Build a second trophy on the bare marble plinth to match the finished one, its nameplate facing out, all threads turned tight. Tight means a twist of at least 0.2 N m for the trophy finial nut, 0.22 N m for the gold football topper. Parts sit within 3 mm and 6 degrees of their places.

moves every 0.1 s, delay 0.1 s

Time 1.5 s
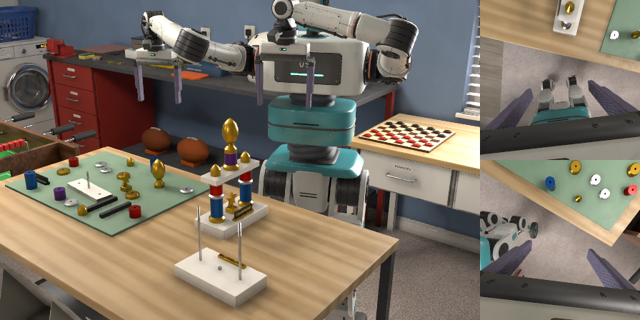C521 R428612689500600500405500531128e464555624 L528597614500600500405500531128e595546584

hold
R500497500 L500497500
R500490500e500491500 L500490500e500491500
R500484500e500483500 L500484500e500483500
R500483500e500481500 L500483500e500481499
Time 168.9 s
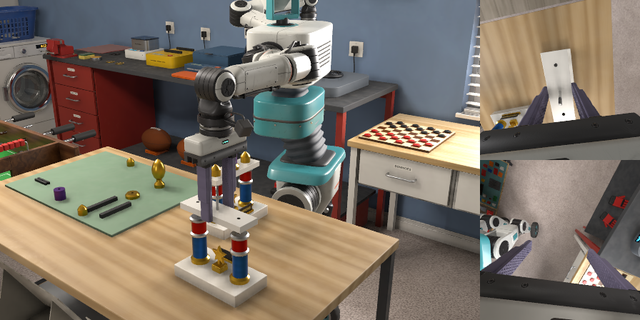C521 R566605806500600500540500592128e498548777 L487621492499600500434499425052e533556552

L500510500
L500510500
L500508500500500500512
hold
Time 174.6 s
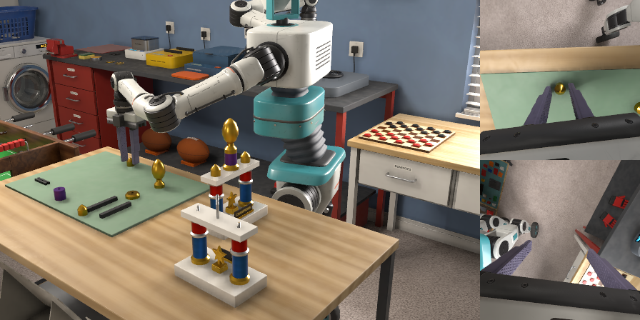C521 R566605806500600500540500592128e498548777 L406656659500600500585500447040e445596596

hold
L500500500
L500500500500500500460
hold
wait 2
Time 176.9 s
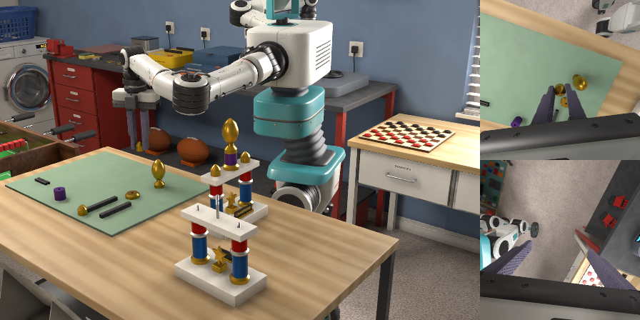C521 R566605806500600500540500592128e498548777 L424630618499600500598501481024e468575562

L522493452500488499500
L522493451500487499500
L522493451500487500500e552473489
L522492452500488500500
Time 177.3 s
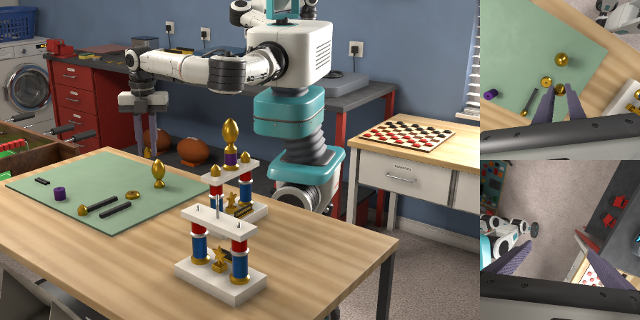C521 R566605806500600500540500592128e498548777 L433627597500600500600500500024e490561552

L522492452500488500500
L522493451500487499500
L522493451499487499500
L522493452499488500500e536492504
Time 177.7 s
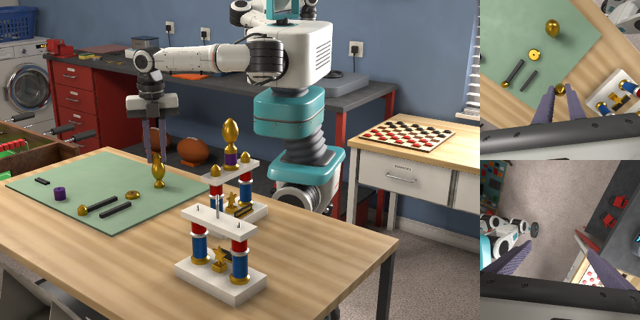C521 R566605806500600500540500592128e498548777 L443623575500600501598500519024e512551550

L522493452499488500500
L522492451499488500500
L522492451500488499500
L522493452500487499500e518499505
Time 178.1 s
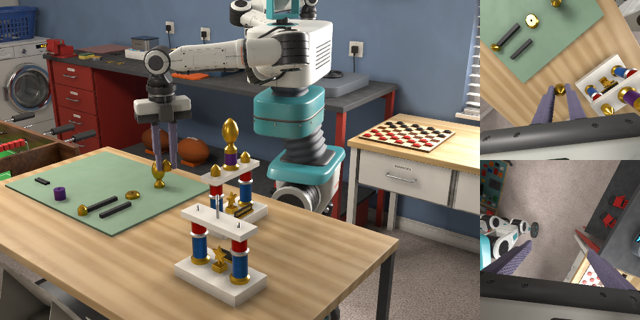C521 R566605806500600500540500592128e498548777 L453620554500600500593500537024e527548553

L521493452499487500500
L522493451499487500500
L522493451499488500500
L522493451499488500500
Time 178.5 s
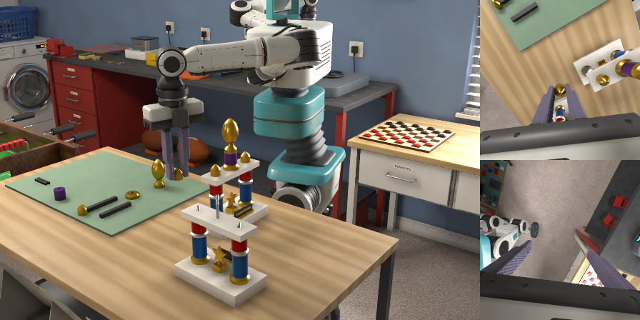C521 R566605806500600500540500592128e498548777 L462617532500600501584499555024e533547555

L522493452499487499500e499502499
L521492452499487499500
L520494453499488500500
L517501463499491500500
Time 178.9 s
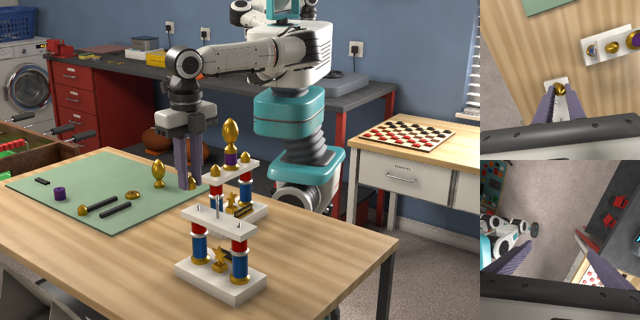C521 R566605806500600500540500592128e498548777 L472614511500600501572499569024e533548554

L511507474499494500500
L505509487499497499500
L501507496
L499504500499500500500
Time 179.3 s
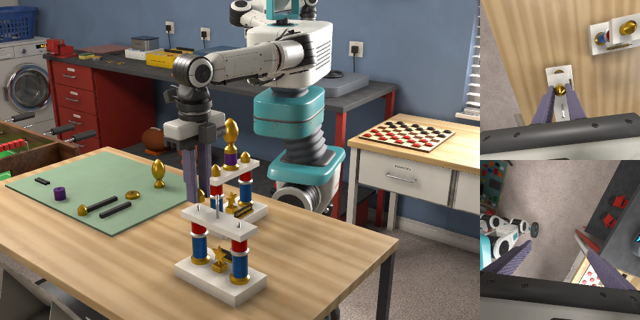C521 R566605806500600500540500592128e498548777 L476616501500600501566499575024e530549553

hold
hold
L500501500
L500503500
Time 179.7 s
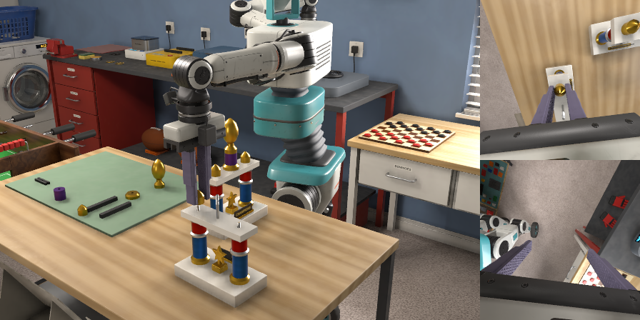C521 R566605806500600500540500592128e498548777 L476617502500600500566500575024e530550553

L500507500
L500509500
L500506500
L500502500
